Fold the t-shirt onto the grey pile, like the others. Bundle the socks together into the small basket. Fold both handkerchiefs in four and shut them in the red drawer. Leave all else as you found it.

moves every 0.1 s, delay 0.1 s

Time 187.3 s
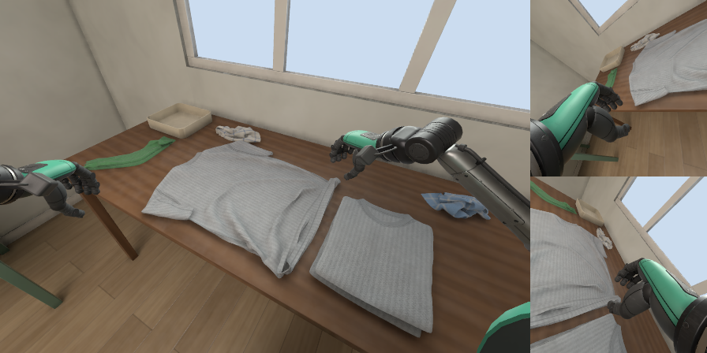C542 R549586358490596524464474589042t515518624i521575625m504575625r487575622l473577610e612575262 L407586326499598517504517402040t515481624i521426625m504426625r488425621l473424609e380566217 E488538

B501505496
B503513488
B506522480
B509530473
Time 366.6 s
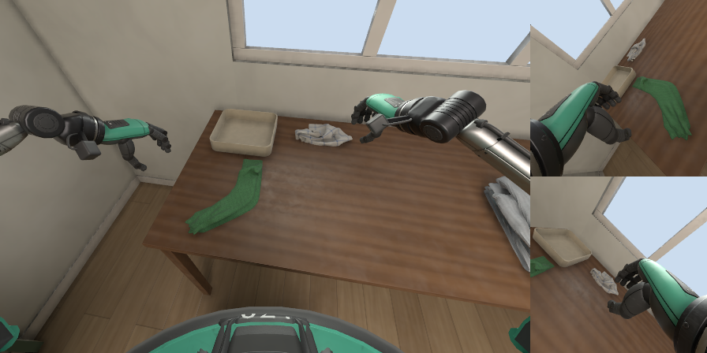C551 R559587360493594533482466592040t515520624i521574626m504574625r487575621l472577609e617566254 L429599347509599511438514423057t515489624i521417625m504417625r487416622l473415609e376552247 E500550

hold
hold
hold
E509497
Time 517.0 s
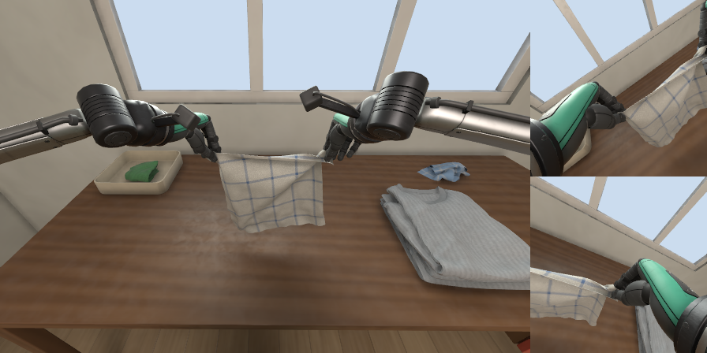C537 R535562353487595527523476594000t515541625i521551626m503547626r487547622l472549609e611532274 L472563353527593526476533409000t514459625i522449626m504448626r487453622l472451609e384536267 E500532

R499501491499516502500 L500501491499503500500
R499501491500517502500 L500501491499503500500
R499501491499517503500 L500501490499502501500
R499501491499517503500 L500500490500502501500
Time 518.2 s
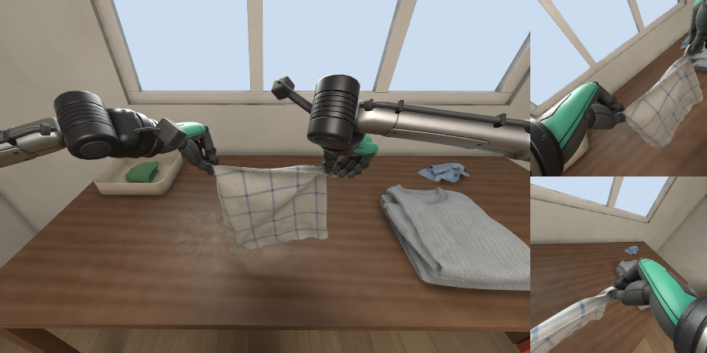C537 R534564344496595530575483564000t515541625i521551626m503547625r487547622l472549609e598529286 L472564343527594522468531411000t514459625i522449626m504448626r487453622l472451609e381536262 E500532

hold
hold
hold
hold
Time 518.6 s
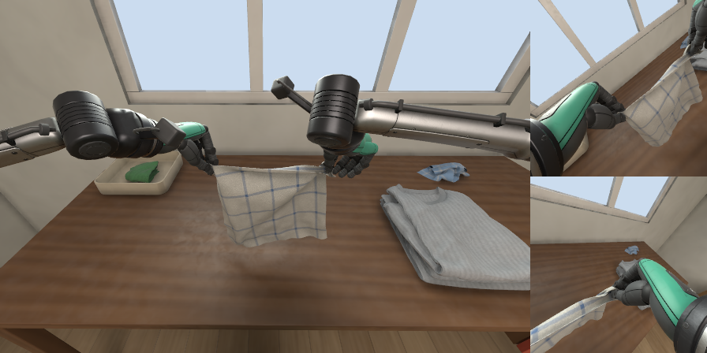C537 R534564344496595530575483564000t515541625i521551626m503547625r487547622l472549609e598529286 L472564343527594522468531410000t514459625i522449626m504448626r487453622l472451609e381536261 E500532

hold
hold
hold
hold
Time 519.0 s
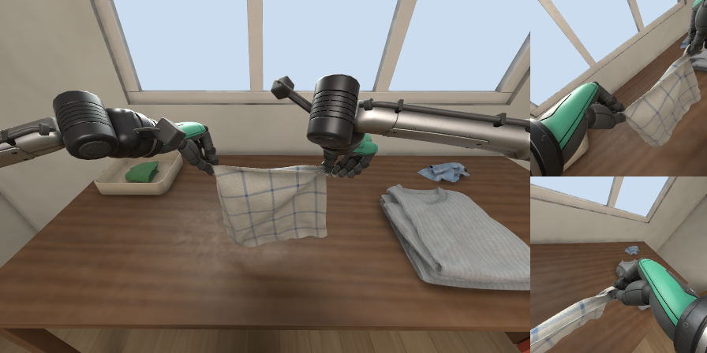C537 R534564344496595530575483564000t515541625i521551626m503547625r487547622l472549609e598529286 L472564343527594522468531410000t514459625i522449626m504448626r487453622l472451609e381536261 E500532

hold
hold
hold
hold
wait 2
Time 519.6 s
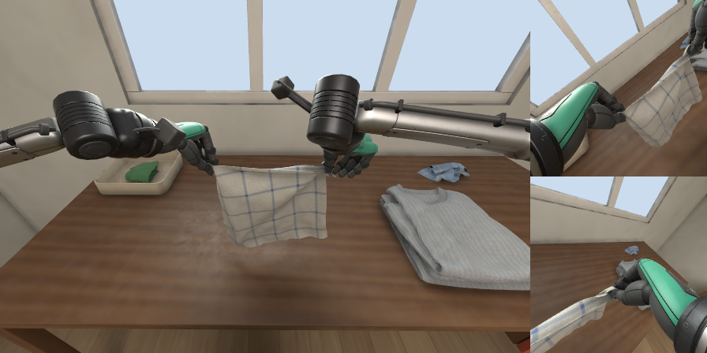C537 R534564344496595530575483564000t515541625i521551626m503547625r487547622l472549609e598529286 L472564343527594522468531410000t514459625i522449626m504448626r487453622l472451609e381536261 E500532

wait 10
R501502493e501496498 L500503494
R501506485e505491495 L500506487
R500510478e505487494 L500509480
R500513475500501500500e504487495 L500513478
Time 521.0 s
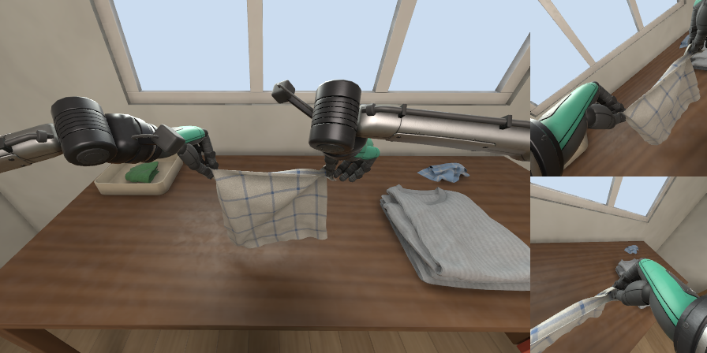C537 R535565341496595530575483564000t515541625i521551626m503547625r487547622l472549609e599527284 L472565340527594522468531411000t514459625i522449626m504448626r487453622l472451609e380536260 E500532

R501514481e503488495 L500514484
R501516489e501494498 L500516492500500501500
R501517499 L500518500
R500517507 L500517507
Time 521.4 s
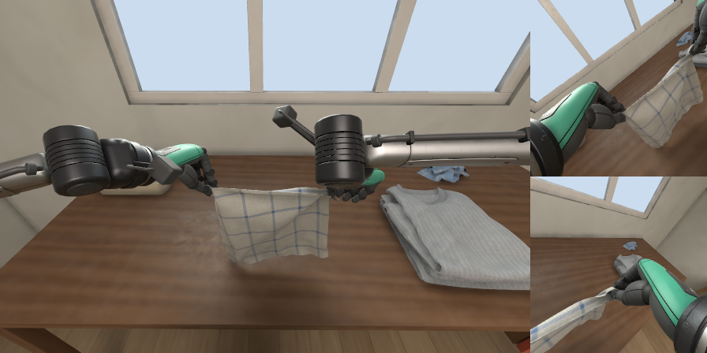C537 R535571333496595531576483563000t515541625i521551626m503547625r487547622l472549609e600523283 L472571334527594523468531411000t514459625i522449626m504448626r487453622l472451609e378538256 E500532

R500519513 L500519513
R500519517 L499519517
R500519520 L499519520
R500519522 L500519522
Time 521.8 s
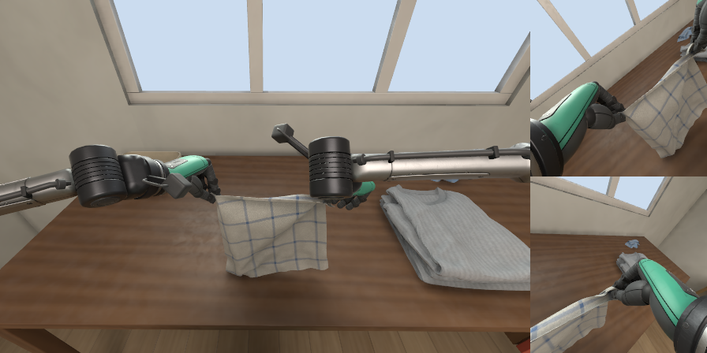C537 R535580338496595530576483563000t515541625i521551626m503547625r487547622l472549609e599527285 L472580338526594522467530411000t514459625i522449626m504448626r487453622l472451609e379541259 E500532

R500519525 L500519524
R500519526e491506507 L500519526
R500518526e490504507 L500519526
R500517525e490508507 L499518525
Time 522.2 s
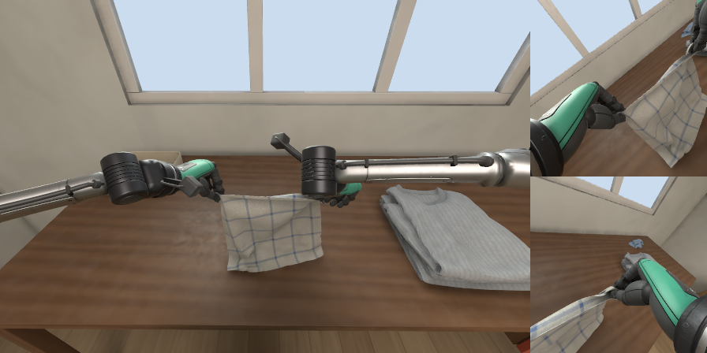C537 R535588349496595530576483563000t515541625i521551626m503547625r487547622l472549609e595530288 L472588349526594522467530410000t514459625i522449626m504448626r487453622l472451609e383544265 E500532

R500517523e492513506 L499516524
R501517522e491514506 L500517522
R501516522 L500516521
R500515522 L500515521
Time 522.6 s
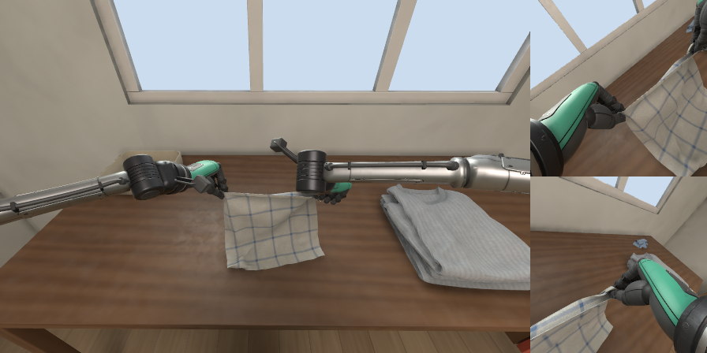C537 R535596359496595530575483563000t515541625i521551626m503547625r487547622l472549609e591534290 L472596359526594522467530410000t514459625i522449626m504448626r487453622l472451609e388546270 E500532

R500515521 L500516522
R500515522 L499515522e512503513
R500515522 L499515522e513502513
R500515522 L500514523e514503513
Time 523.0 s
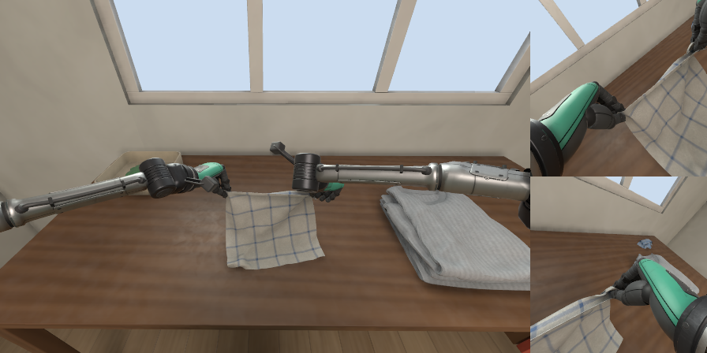C537 R535603369496595530575483563000t515541625i521551626m503547625r487547622l472549609e587539293 L472603369526594522467530410000t514459625i522449626m504448626r487453622l472451609e393549276 E500532

R500514523 L500513523e515505512
R500515522 L499514523e516504513
R500513523 L499513523e518502514
R501514523 L500514523e519501513
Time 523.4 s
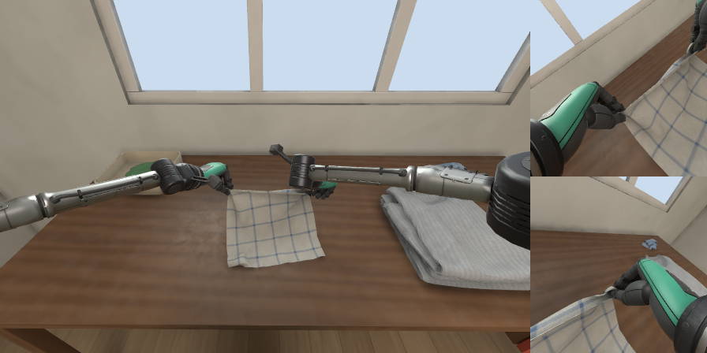C537 R535609378496595530575483563000t515541625i521551626m503547625r487547622l472549609e580542295 L472609378527594522467530410000t514459625i522449626m504448626r487453622l472451609e400550282 E500532

R501512523 L500513523
R500513523 L500513523
R500512524 L499512524
R500512524 L499511525
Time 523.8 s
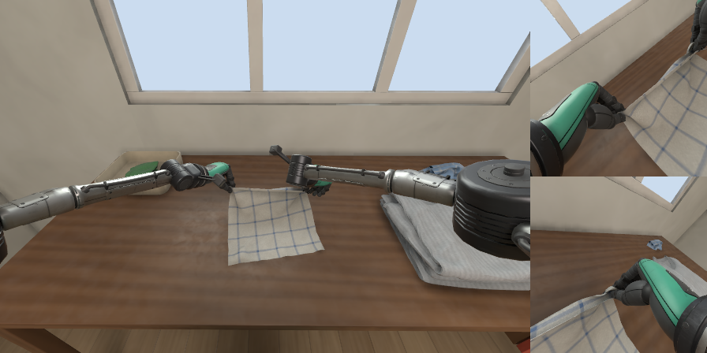C537 R535615389496595530575483563000t515541625i521551626m503547625r487547622l472549609e572547297 L472616388527594522467530410000t514459625i522449626m504448626r487453622l472451609e409551288 E500532

R500512524 L499511526
R500511523 L499510525
R500509519 L499509520
R500506514 L500507513
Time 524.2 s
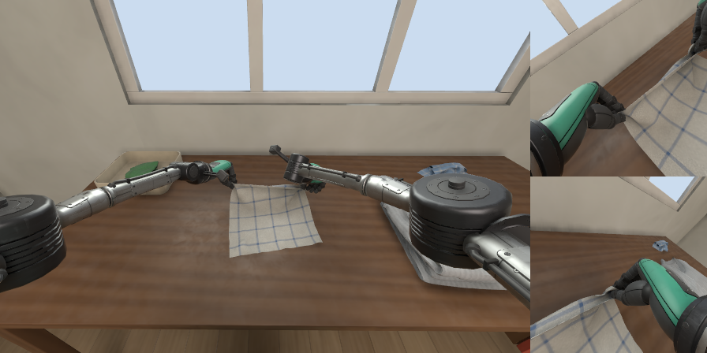C537 R535621399496595530575483563000t515541625i521551626m503547625r487547622l472549609e559553298 L472620399527594522467530410000t514459625i522449626m504448626r487453622l472451609e422558292 E500532

L500504506
hold
L500500500
hold
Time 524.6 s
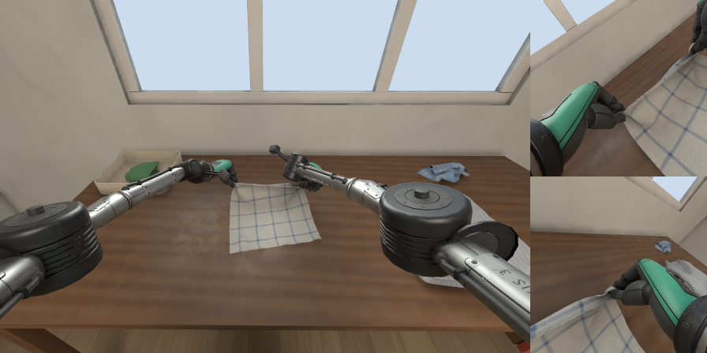C537 R535622403496595530575483563000t515541625i521551626m503547625r487547622l472549609e551556297 L472622403527594522467530410000t514459625i522449626m504448626r487453622l472451609e429561293 E500532

hold
hold
R500497498 L499494496501499500500
R499494494 L499490491502499500500
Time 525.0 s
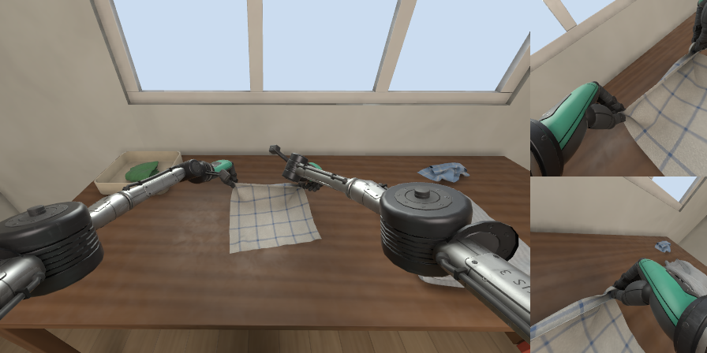C537 R535622403496595531575483563000t515541625i521551626m503547625r487547622l472549609e551556297 L472622403527594523468531410000t514459625i522449626m504448626r487453622l472451609e429561293 E500532

R499491490501499500500 L498487485502498500500
R499490488501499501500e526487502 L499487481502497499500
R500491487501499501500e524487501 L499489479501497499500
R500493486500499501500e521490500 L500491478500498498500
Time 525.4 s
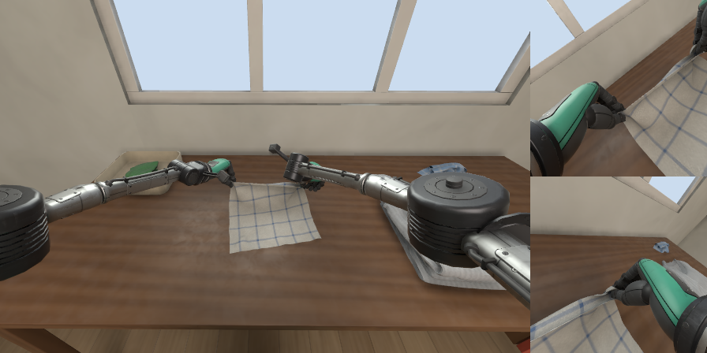C537 R534619399495595532575482564000t515541626i521551626m503547625r487547622l472549609e560552298 L471617397526593527471534411000t514459625i522449626m504448626r487453622l472451609e417553292 E500532

R500494486500499501500 L500492478501497499500
R499494486 L500492478502497499500
R500496485501498500500 L500493478503497499500
R500498484 L500496477503497499500
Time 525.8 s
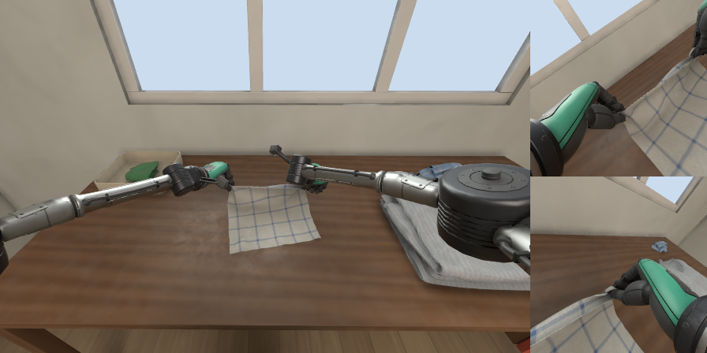C537 R534617392494594533574482565000t515541625i521551626m503547625r487547622l472549609e569548297 L471614388526592530475536410000t514459625i522449626m504448626r487453622l472451609e406554286 E500532

R501500483501499501500 L501500477502497500500e484511484
R501501483501498501500 L502502476502497500500e487510485
R502503482501498500500 L503504476502496499500
R503505482501499500500 L504506475502496499500
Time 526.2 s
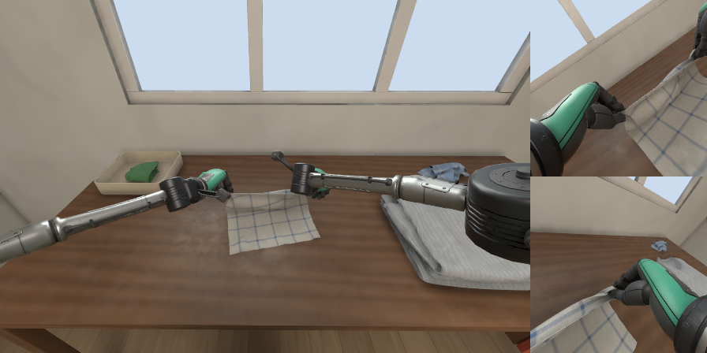C537 R534617385492594534572481567000t515541626i521551626m503547625r487547622l472549609e577547296 L472614377525590535480540411000t514459625i522449626m504448626r487453622l472451609e399560278 E500532

R503507481501499500500 L504508475502497500500
R504507482502499500500e512498496 L504508476502497500500
R503507483502498500500 L505508477502497499500
R502508483 L505509479502497499500
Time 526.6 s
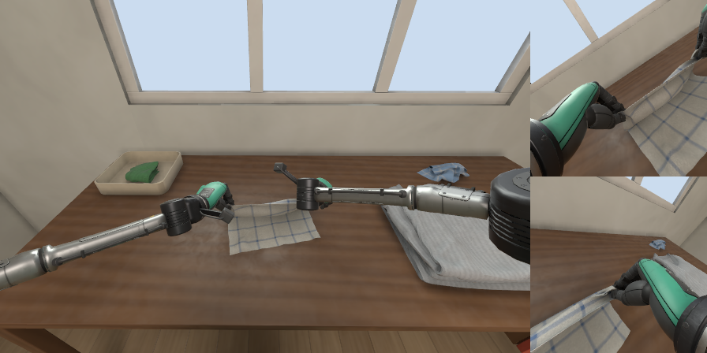C537 R536620377492593537571480567000t515541626i521551626m503547625r487547622l472549609e583547294 L474617367523589539485543411000t514459625i522449626m504448626r487453622l472451609e396566272 E500532

R503509483501499499500 L504511480502497500500
R503511484501499499500 L503513481503498500500
R503512485501499500500 L503515482503498500500e499510490
R502514485501499500500 L503517482502498500500
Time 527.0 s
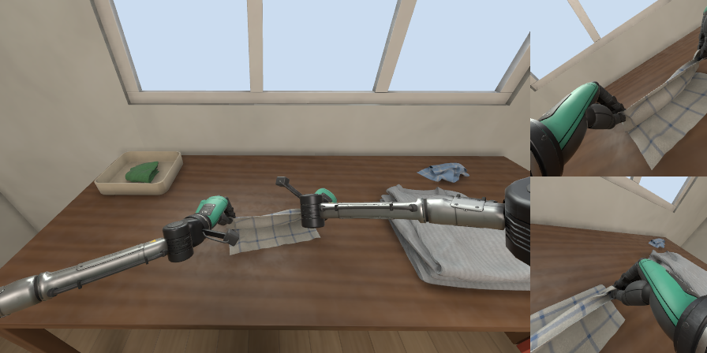C537 R537624370492592538570478568000t515541626i521551626m503547625r487547622l472549609e587548292 L475621359522587543489547412000t514459625i522449626m504448626r487453622l472451609e395572266 E500532

R502515485501498499500 L504519483502498500500
R503517485 L504521484502498500500
R503516487501499500500 L503520486502498499500
R502514490501499500500e501504499 L501517489
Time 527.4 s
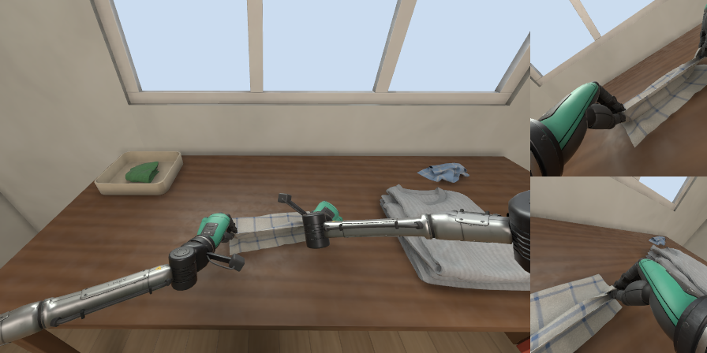C537 R538631364492592539568477569000t515541626i521551626m503547625r487547622l472549609e589551290 L476630352521586547492549413000t514459625i522449626m504448626r487453622l472451609e395577262 E500532

R501509494 L501512493501499500500
R500504497
hold
L500499500
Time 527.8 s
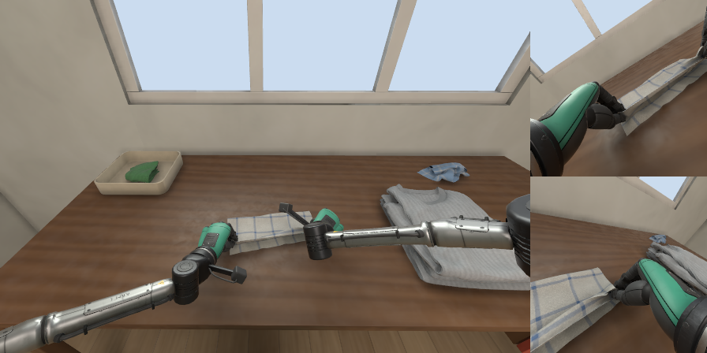C537 R538634361491591540567476570000t515541626i521551626m503547625r487547622l472549609e590552289 L477634349521585548494550414000t514459625i522449626m504448626r487453622l472451609e396580260 E500532

hold
R500499500
hold
L500500499
R501500499 L500501498
R501501497 L501502496
R501502495 L501503494
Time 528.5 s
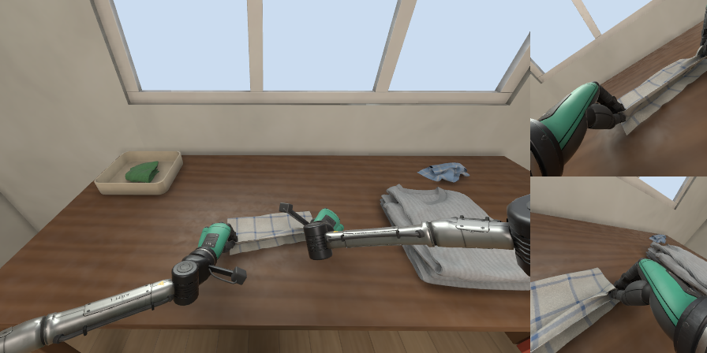C537 R539634361491591540568476570000t515541626i521551626m503547625r487547622l472549609e590552289 L477634349521585548494550414000t514459625i522449626m504448626r487453622l472451609e396581260 E500532

R501502495 L501504492
R501502495 L501505492
R501502495 L501504493
R501502496 L501503494
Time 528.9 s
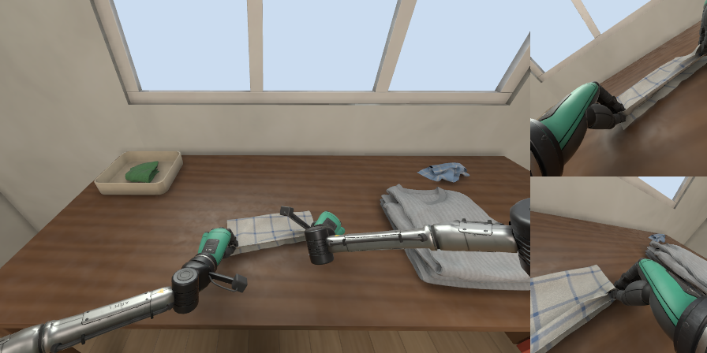C537 R539635359491591540568476570000t515541626i521551626m503547625r487547622l472549609e590553289 L477636346521585548494550414000t514459625i522449626m504448626r487453622l472451609e396581258 E500532

R501501497 L500502496
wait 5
R500500500
Rt501515494i499494497m501498498r500502500l500502500 Lt502485495i498508497m501503499r500498500l499498500
Rt500501498i500505500m500510500r500508500l498509501 Lt501500498i499495500m500493500r500492500l498490501
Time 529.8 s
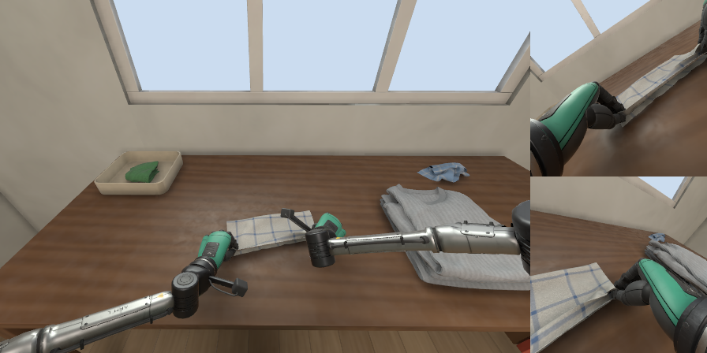C537 R539635358491591540568476570000t515541626i521551626m503547625r487547622l472549609e591553288 L477637345521585548494550414000t514459625i522449626m504448626r487453622l472451609e396582257 E500532

Rt500485499i500517501m500521501r500519501l499520501 Lt501515499i500482500m500484500r499474502l499479501
Rt500480499i500523500m500523501r500521501l500522500 Lt501521499i499479500m500479500r499476500l500478500
Rt500480499i500520498m501515499r501514500 Lt501520500i499482499m500485500r501483499
Rt500490500i500510498m501509499r500510499l501509499 Lr501493499l501492499
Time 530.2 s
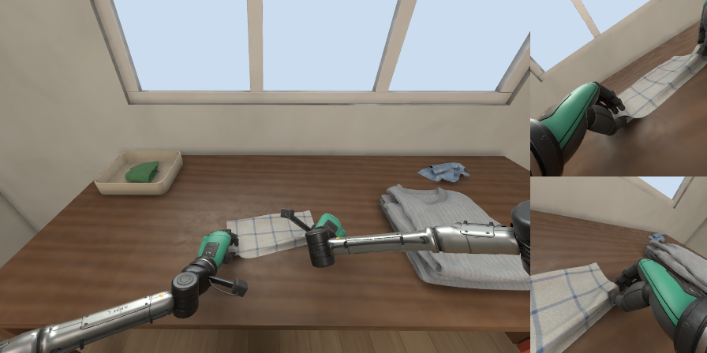C537 R539635358491591540568476570020t515529625i521564627m503565626r487564622l471567610e591553288 L477636345521585548494550414020t515470624i522435626m504434626r486432623l471432611e396582257 E500532

Rr500506499l501505499 Lt500510501l501496499
Lt499509501i500499500m500499500r500499500
Rr500502500 Lt499510501
Lt499510501
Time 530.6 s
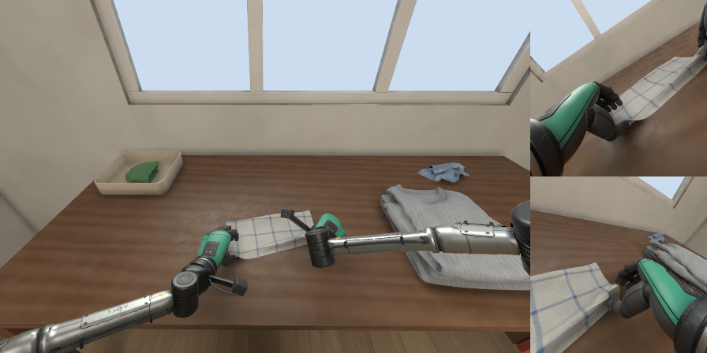C537 R539635358491591540568476570040t515519625i521574625m504574625r487574621l472576609e591553289 L477636345521585548494551414036t516477624i521426625m504426626r487425622l472424609e396582257 E500532

Lt499510501
Lt499511501
hold
Lt499511501
Lt499511501
Lt499512501
Lt498512501
hold
Lt498512501
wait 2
Lt498512500
hold
Lt498513500
Lt498512501
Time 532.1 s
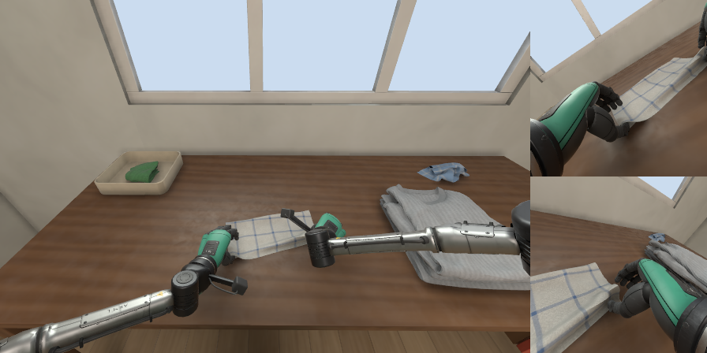C537 R539635358491591540568476570040t515519625i521574625m504574625r488574622l472577609e591553289 L477635345521585548494551414039t515480624i521426625m504426626r487426622l472424609e396582258 E500532

R501497500 L500503497t498512501
R503492499500499500500 L500500494499499501500e498497501
R506487498499497500500 L499495490498499502500
R509482498498496500500 L498491488498499502500
R509480498497495500500 L498487490498500502500t499504500
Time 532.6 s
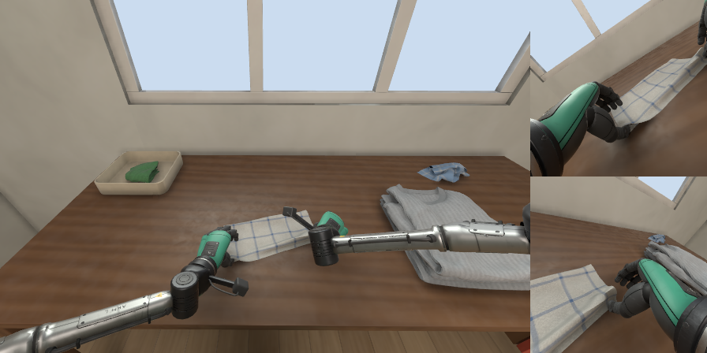C537 R541632358491592539566476571040t515519625i521574625m504574625r488574622l472577609e594551287 L477634343519586547494549413046t514487625i521426625m504426626r487426622l472424609e395580258 E500532

R508482498497493499500e515483492 L498485494497502502500t501493500
R507485498498490498500 L497485498496505503500t501490499
R507486498498487497500 L495486501495509504500t501491499
R508487499497486497500 L493486502494511504500
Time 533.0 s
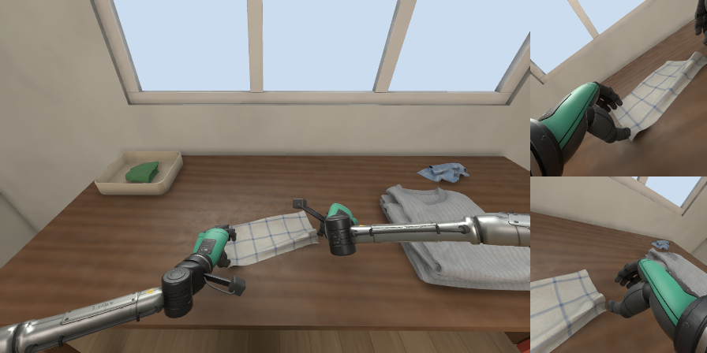C537 R544625357488593534558478579040t515519625i521574625m504574625r488574622l472577609e601545284 L476629340518589543489545411045t514486625i521426625m504426626r487426622l472424609e391576258 E500532

R507486500498486497500 L492486502494511503500
R506487499498485496500 L491487503494511503500
R506488499498485496500 L489487505494512504500
R506489500498485497500e510488489 L488487506494512503500
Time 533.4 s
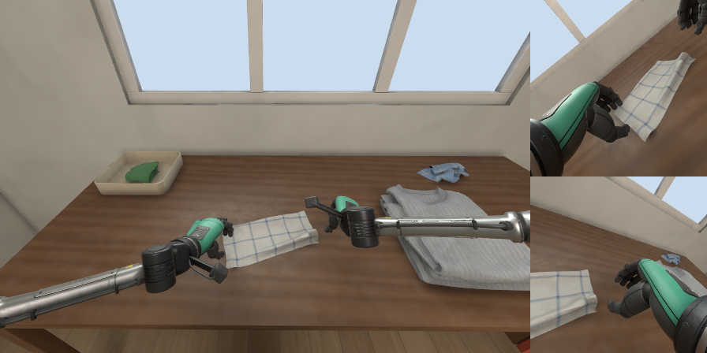C537 R547619356486595528538479590040t515519625i521574625m504574625r488574622l472577609e608540278 L473623340519593532472536411040t515481624i521426625m504426626r487426622l472424609e386567259 E500532

R505491500498485497500 L487488507494511503500
R505492500498485497500 L486488510494511503500
R504493500497486497500e509498489 L485488512494512503500
R503494500498487497500 L486489512495510503500
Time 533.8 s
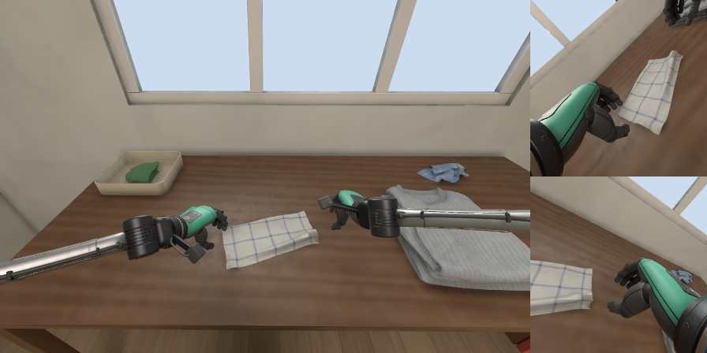C537 R549615356485596522516480597040t515519625i521574625m504574625r488574622l472577609e612535273 L467619343518596521455527415040t515481624i521426625m504426626r487426622l472424609e383556261 E500532

R502497500499490497500 L489492511496508502500
R501498500499494498500 L494495507498505501500
L497497503
R500500500
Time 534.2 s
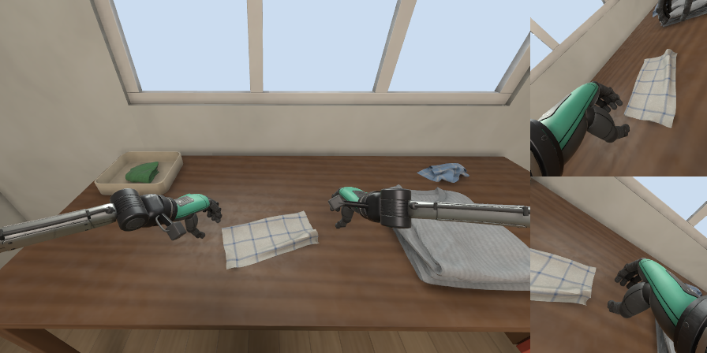C537 R550614356486597518500482598040t515519625i521574625m504574625r488574622l472577609e614535271 L463615348517598514445521420040t515481624i521426625m504426626r487426622l472424609e383549264 E500532

hold
hold
R497502498499498499500
R493506496498496498500
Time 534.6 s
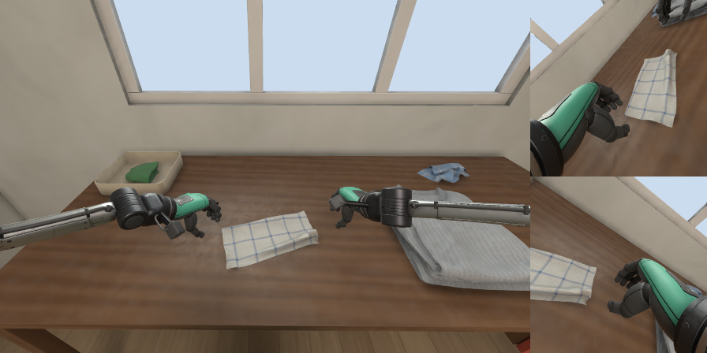C537 R550614356486597517500482598040t515519625i521574625m504574625r488574622l472577609e614535271 L462615348517598514444521420040t515481624i521426625m504426626r487426622l472424609e383549264 E500532

R489510494497494497500
R487512493496493496500
R486513492496493496500
R485514492496493496500e494507508
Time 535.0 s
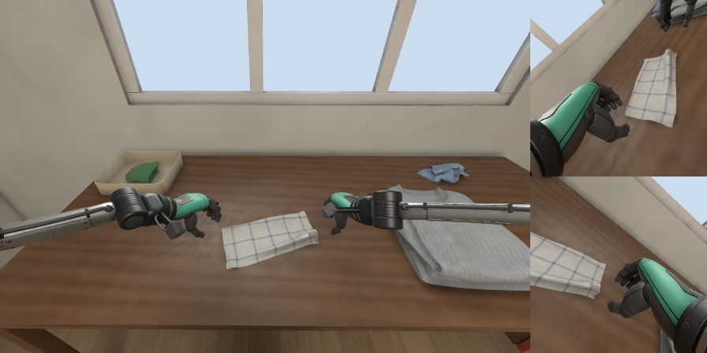C537 R545619353490599512490487599040t515519625i521574625m504574625r488574622l472577609e612534274 L462615348517598514444521420040t515481624i521426625m504426626r487426622l472424609e383549264 E500532

R485514491496493496500 Le500496502
R485513492496492495500
R485512492496492495500
R486514491496493496500
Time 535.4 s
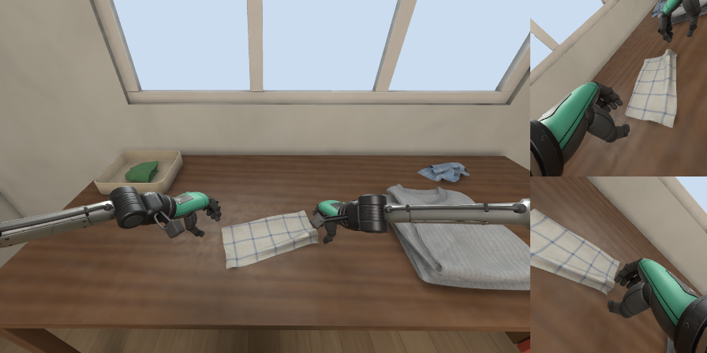C537 R539624349495600505478494597040t515519625i521574625m504574625r488574622l472577609e608536278 L462614348517598514444521420040t515481624i521426625m504426626r487426622l472424609e383548264 E500532

R488511493497494497500
R491507496498496498500
R495503498499498499500
hold
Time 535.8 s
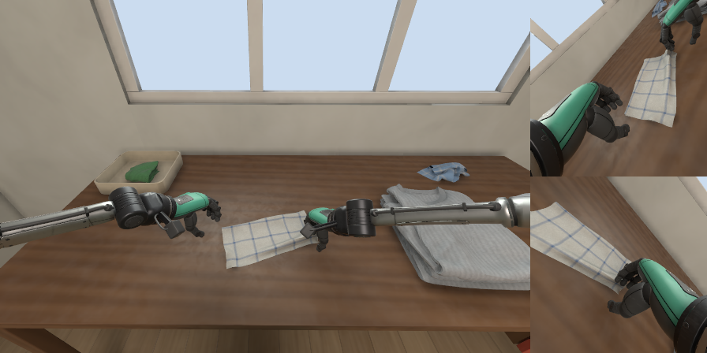C537 R535628346499600500471499596040t515519625i521574625m504574625r488574622l472577609e604536282 L462615347517598513444521420040t515481624i521426625m504426626r487426622l472424609e383548264 E500532

hold
R500506501
R500513502
R500516502
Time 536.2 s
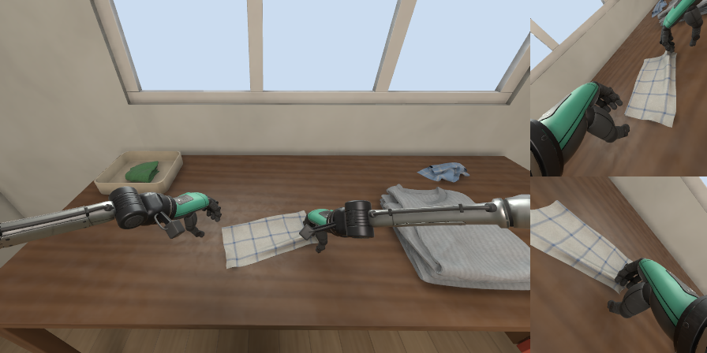C537 R534630346500600500471500596040t515519625i521574625m504574625r488574622l472577609e603537282 L462615348517598514444521420040t515481624i521426625m504426626r487426622l472424609e383548264 E500532

R500514502
R500509501
R500503500500500500500
R500500500
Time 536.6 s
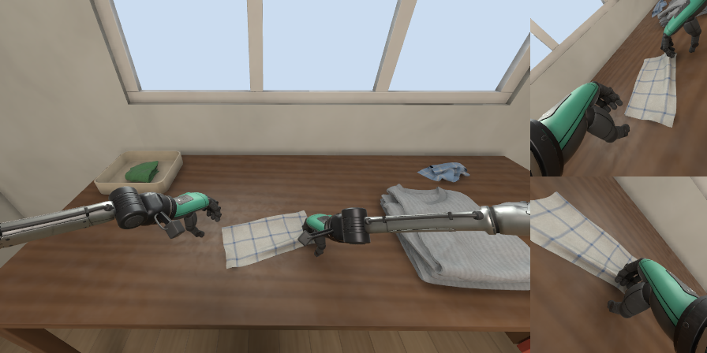C537 R534635347499600500470500596040t515519625i521574625m504574625r488574622l472577609e601540283 L462615347517598513444521420040t515481624i521426625m504426626r487426622l472424609e383548264 E500532

hold
R500500500
R500502500
R500504500
R500504500
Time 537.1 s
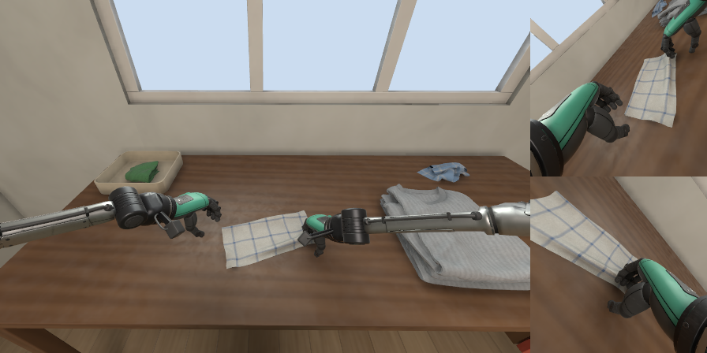C537 R534636347500600500470500596040t515519625i521574625m504574625r488574622l472577609e601541283 L462615348517598513444521420040t515481624i521426625m504426626r487426622l472424609e383548264 E500532

R500504500
R500505500
R500505500
R500505500
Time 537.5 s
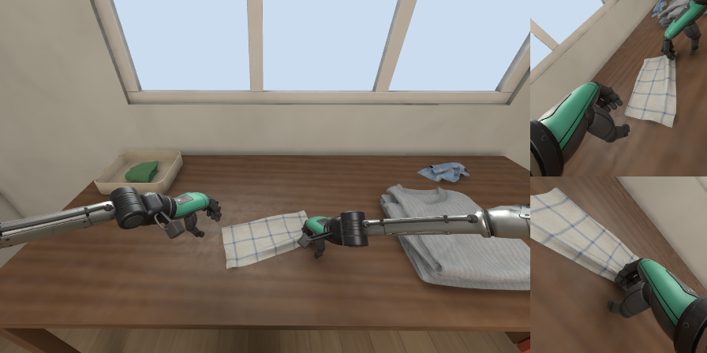C537 R534638347500600500470500596040t515519625i521574625m504574625r488574622l472577609e601542284 L462615348517598513444521420040t515481624i521426625m504426626r487426622l472424609e383548264 E500532

R500504500
R500500500
hold
R500500500
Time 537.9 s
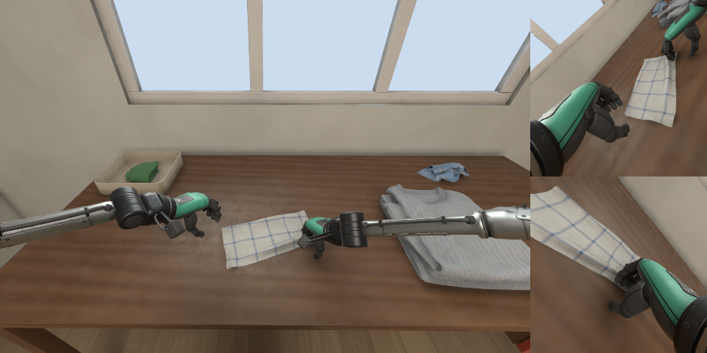C537 R534639347500600500470500596040t515519625i521574625m504574625r488574622l472577609e600543284 L462615348517598514444521420040t515481624i521426625m504426626r487426622l472424609e383548264 E500532

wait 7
R500501499
hold
Rt500500499
hold
hold
hold
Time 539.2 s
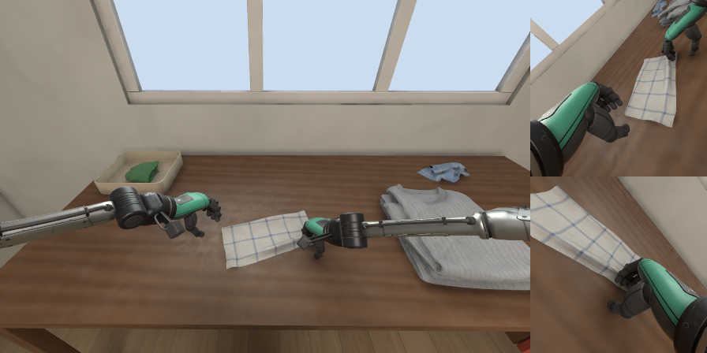C537 R534639347500600500470500596039t515520624i521574625m504574625r488574622l472577609e601543284 L462615348517598513444521420040t515481624i521426625m504426626r487426622l472424609e383548264 E500532

hold
R501500499t500500501
R501500497
R502501495
R502501493
R503501492
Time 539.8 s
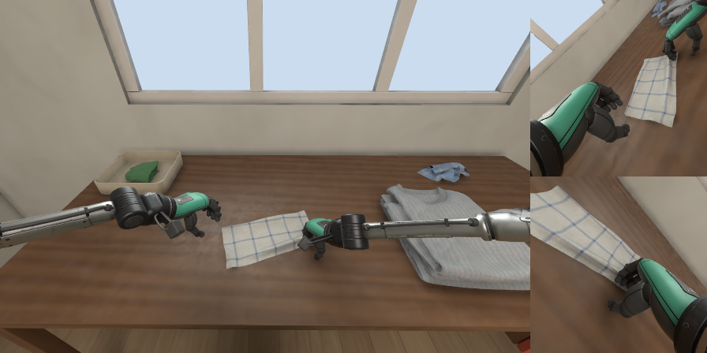C537 R535639346500600500471500596037t515522624i521574625m504574625r488574622l472577609e602543283 L462615348517598513444521420040t515481624i521426625m504426626r487426622l472424609e383548264 E500532

R503501492t500497500
R502501492t500496500
R502501492
R503501492
